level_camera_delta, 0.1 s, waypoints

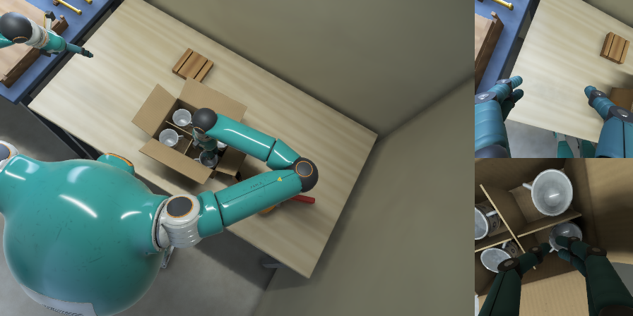R 6 1114 382, 1 100 -1, 73 -2 -69, 9, tips 0 -14 145, 12 10 146, -12 14 146. L -424 987 652, 21 91 35, 96 -14 -23, 97, tips 0 58 146, 12 -57 147, -12 -57 147. Base. Camera 1991, 10 95 30, 99 -11 0

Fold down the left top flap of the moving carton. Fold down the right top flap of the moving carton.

R510430528511466508502t500500500i500504500m500500501 L509488508493497489504t500502500i500498500m500498500 B500500500
